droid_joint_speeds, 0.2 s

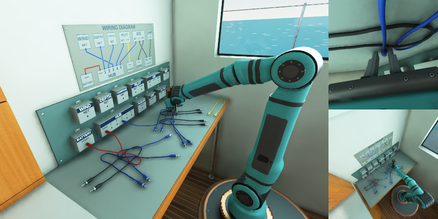R joints 16 -8 126 -45 28 62, 626 -237 16, 51 -49 -71, 69 72 0, 21. Camera 107 696 531, 47 -76 -44, -86 -51 -4

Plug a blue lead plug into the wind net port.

[0.00, 0.00, 0.00, 0.00, 0.01, 0.00, 1.00]
